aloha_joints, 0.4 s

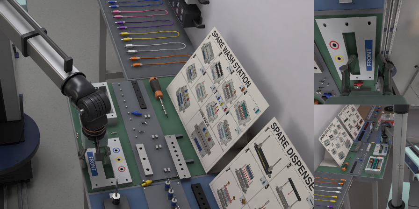R joints -27 84 186 186 0 -84 25, 788 371 22, 0 0 -100, 3 -100 0, 58. Torso joints 699. Base. Camera 1760 216 1137, -71 25 -66, 25 96 9
[-0.464, 1.463, 0.186, 0.186, 0.003, -1.463, 0.438, 0.60, 0.699, 0.000, 0.000, 0.000]

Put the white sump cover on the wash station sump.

[-0.464, 1.459, 0.186, 0.186, 0.003, -1.459, 0.438, 0.37, 0.699, 0.000, 0.000, 0.000]
